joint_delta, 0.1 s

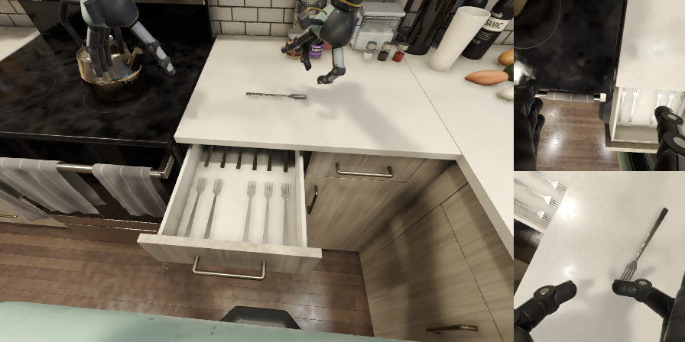R joints 122 5 -129 50 -72 58 103, 675 -83 267, -1 24 -97, 83 54 12, 37, tips 0 -33 131, 23 100 132, 0 21 130, -23 100 132. L joints 140 26 -140 73 -84 48 -149, 594 314 313, 0 0 -100, 0 -100 0, 126, tips 0 76 145, 23 -74 147, 0 -74 147, -23 -74 147. Torso joints 629. Camera 131 7 573, 61 5 -79, 8 -100 0

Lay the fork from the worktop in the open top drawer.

R448473519427506482570491t500507498i500503497m500497500r500503497 L500500500500500500499500
